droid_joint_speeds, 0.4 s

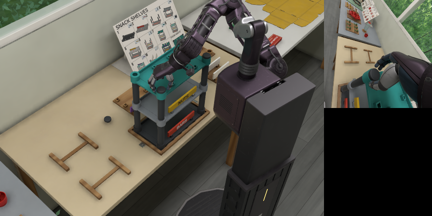R joints 128 -2 -88 118 85 -57 73, 264 213 353, 3 3 -100, 50 87 4, 39, tips 12 13 104, 21 64 105, 6 65 105, -9 35 48, -18 35 44. Torso joints 686. Base. Camera -668 874 1405, 57 -41 -71, -58 -82 1

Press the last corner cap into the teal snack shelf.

[0.02, 0.02, 0.04, -0.03, 0.07, -0.02, -0.06, 0.47, 0.001, -0.001, 0.001, 0.000, 0.002, 0.001, 0.000, 0.002, 0.001, 0.000, -0.002, 0.008, 0.000, -0.003, 0.005, 0.000, 0.000, 0.000, 0.000]
